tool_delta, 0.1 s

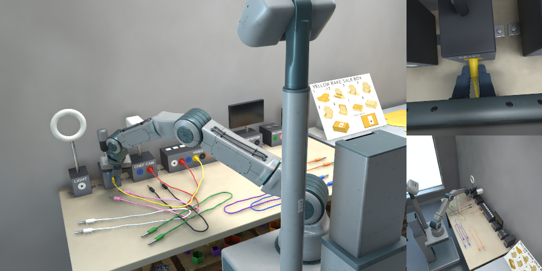R -406 648 1296, -32 87 39, 90 14 42, 12. Base. Camera 703, -2 35 94, 100 6 0

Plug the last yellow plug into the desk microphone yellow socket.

R502500501500501500488 B500500500
